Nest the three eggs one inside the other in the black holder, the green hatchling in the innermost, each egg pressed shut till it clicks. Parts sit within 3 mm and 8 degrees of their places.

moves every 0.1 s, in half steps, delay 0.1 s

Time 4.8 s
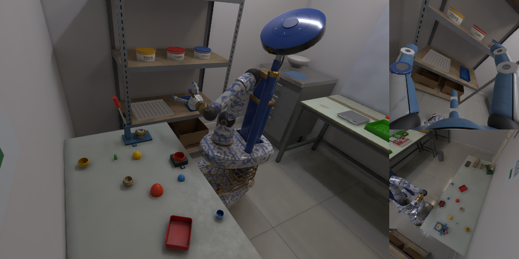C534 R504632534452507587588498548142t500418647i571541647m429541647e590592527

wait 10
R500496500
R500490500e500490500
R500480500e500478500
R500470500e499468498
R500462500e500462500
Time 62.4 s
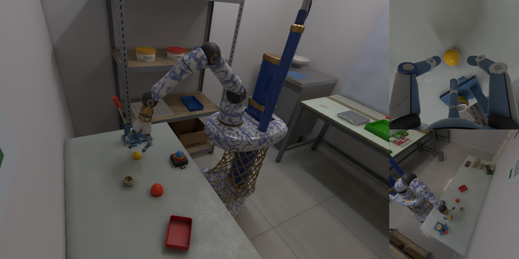C534 R450668454479597488416488553059t500463646i532519646m467518647e524557483

R490516495506500491500
R491524496509500485500
R492526498511500479500
R493526497511500479500
R494526499510500482500
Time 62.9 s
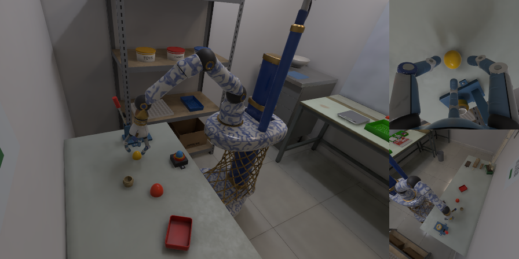C534 R448674453491600495415495552059t500463646i532519646m467518647e517567479

R497524499509500487500
R498524501505500492500
R500522500
R500518500
R500510500500500500500
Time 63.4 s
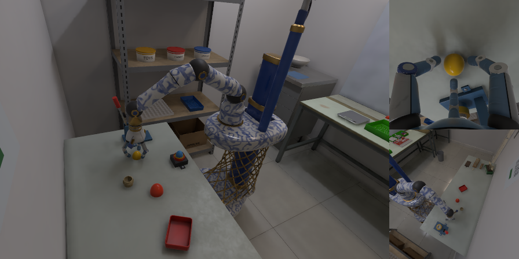C534 R448680453500600500415500552059t500463646i532519646m467518647e513574477

hold
hold
hold
Rt500505500i496498500m505498500
hold
Rt500505500m505498500
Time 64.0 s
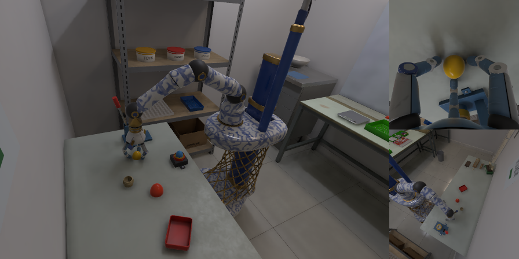C534 R448681453500600500415500552052t500466646i530517646m470517647e513574476

Rt500505500i497498500m505498500
Rt500504500i497498500m505497500
Rt500504500i497498500m505497500
Rt500504500i497498500m505497500
Rt500502500i499500500m501500499
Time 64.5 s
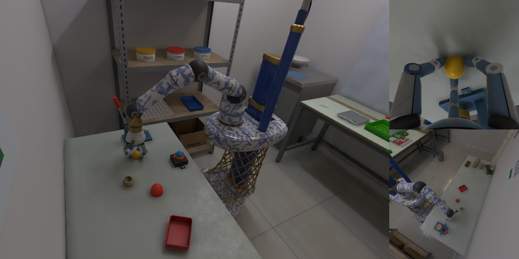C534 R448681453500600500415500552041t500472647i526515646m476514647e513574476

Rt500503499i495497499m505497498
Rt500507497i490494496m511494495
Rt500510496i486492495m515491494
Rt500510496m514492494
R500492500
R500480500i488493495m512493495
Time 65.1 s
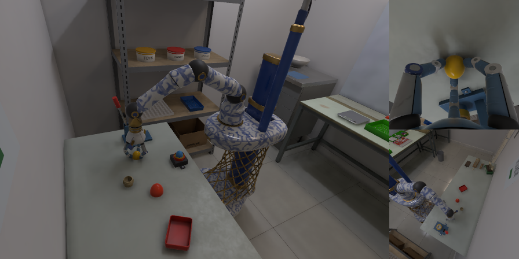C534 R448681453500600500415500552038t500473646i525514646m478513646e513574476

R503462501499498503500
R506444501495496508500
R513436501491494515500
R524438504488494522500
R536446505485492528500
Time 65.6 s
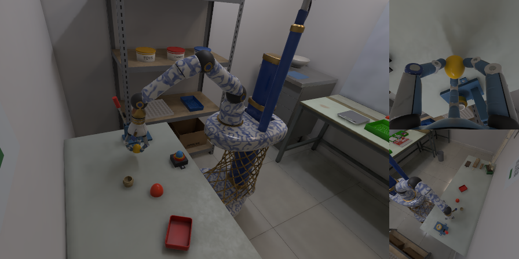C534 R451667453489599494413493549038t500474646i524514646m478513646e522560481

R546458506484492531500
R561470507485490528500
R577478506487486525500
R584484509497486511500
R579492509510488489500
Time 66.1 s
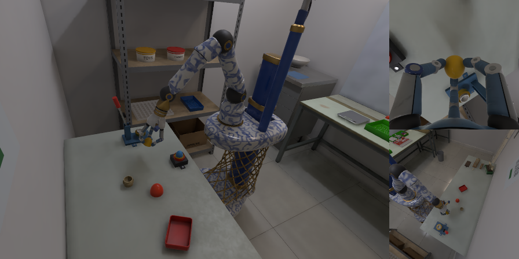C534 R468659455468593480411478541038t500474646i524514646m478513646e539543493

R570500506517488475500
R561500504520490471500
R557500504520492471500
R554502504521492473500
R552504503518494477500
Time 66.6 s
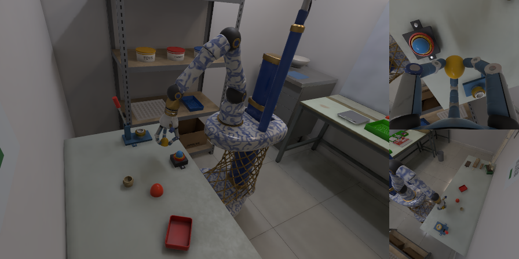C534 R485659456491599494405493530038t500474646i524514646m478513646e544542490

R547504503513494483500
R540506503507496489500
R527508502506498494500
R514508500
R506504501
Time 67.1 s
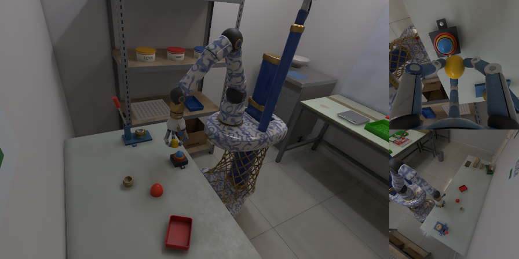C534 R495660457500600501404500526038t500474646i524514646m478513646e545542489

R501500502499500498500
hold
hold
R509502492
R520506483
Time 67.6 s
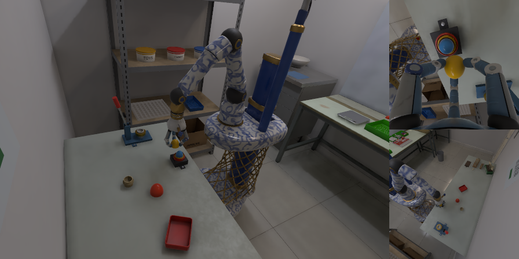C534 R495661457501600500404500526038t500474646i524514646m478513646e545542489

R527516476
R526524474
R519528481
R511530488
R507524496
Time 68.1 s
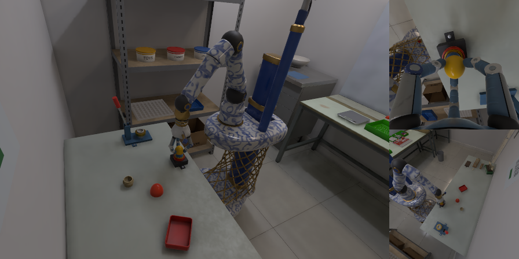C534 R501667451501600501404500526038t500473646i525514646m478513646e545544484

R502518499
R500512500
R500512500
R500510500
R500510500
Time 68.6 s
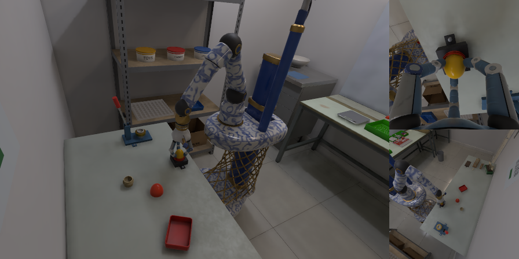C534 R501671451501600500404500526038t500473646i525514646m478513646e543546482

R500510500
R500516500
R500520500
R500522500
R500522500500500500500
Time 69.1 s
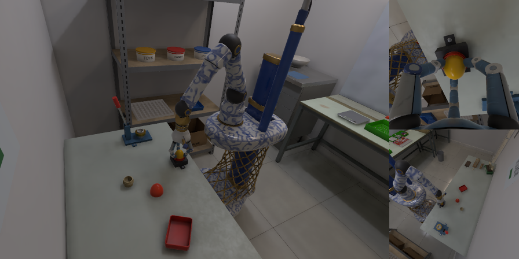C534 R501672451500600500404500526039t500473646i525514645m478512645e543546481

hold
R500512500
R500502500
R501496502
R501490502
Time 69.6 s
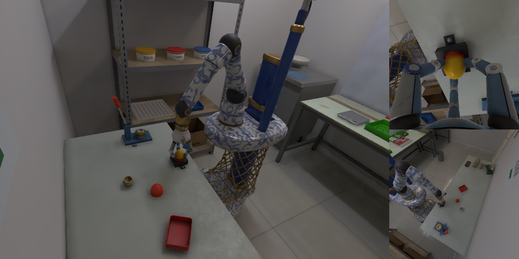C534 R501672451500600500404500526039t500473646i525514645m478512645e543546482

R500486500m513493495
R500484500
R500484500
R500488500
R500492500
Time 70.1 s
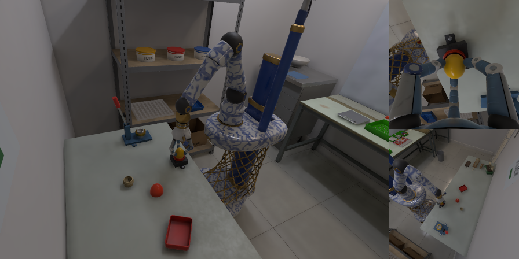C534 R501668451500600500404500526039t500473646i525514646m478513646e545544484

hold
hold
hold
R500510500
R500520500
R500520500
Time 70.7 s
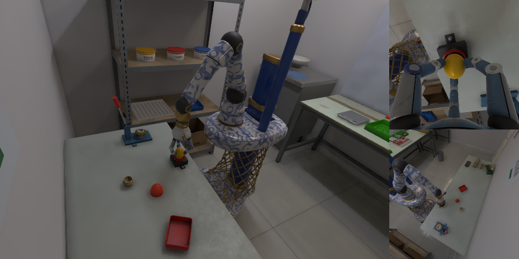C534 R502668451500600500404500526039t500473646i525514646m478513646e545544483

R500514500
R500508500
hold
hold
Rt500505499i493496498m507496498
Rt500499500i499500500m501500500
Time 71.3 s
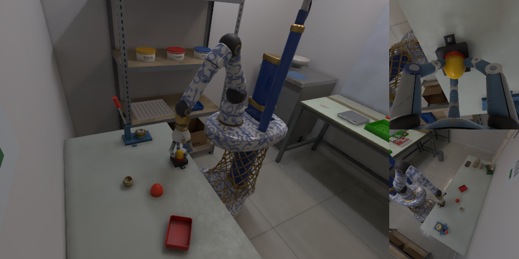C534 R501671451500600500404500526039t500473646i525514646m478513646e543546482

Ri501500500m499500500
Rt500499500i501501500m499501500
Rt500498500i502501500m498501500
Rt500498500i502502500m498502500
Rt500491500i508505500m491506500
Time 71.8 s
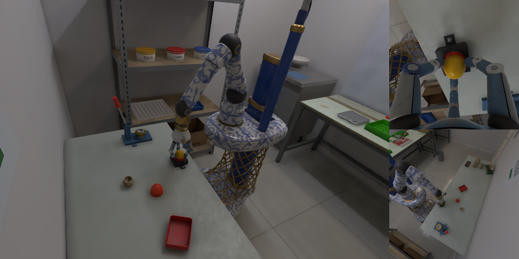C534 R501672451500600500404500526045t500469646i528516646m475514646e543546482

Rt500489500i510506500m489507500
Rt500491500i507504500
Rm495503500
hold
hold
R500492500t500499500
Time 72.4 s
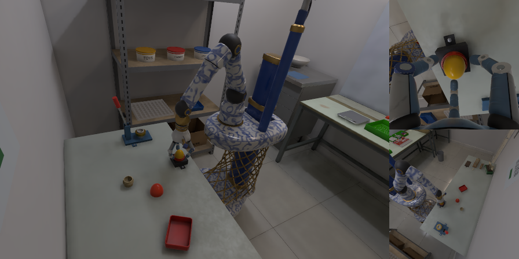C534 R501672451500600500404500526068t500458646i536521646m464521646e543546482

R501480502m499500500
R499466498498500501500
R497452492497498502500
R492448479493498507500
R488458465485498514500
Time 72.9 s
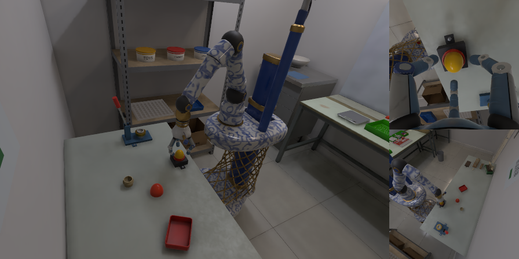C534 R501665450499600499403500526068t500458646i536521646m463521646e546543486

R483472454479496520500
R482482450476496522500
R481492443474494523500
R476500432474492523500
R470508422482492516500
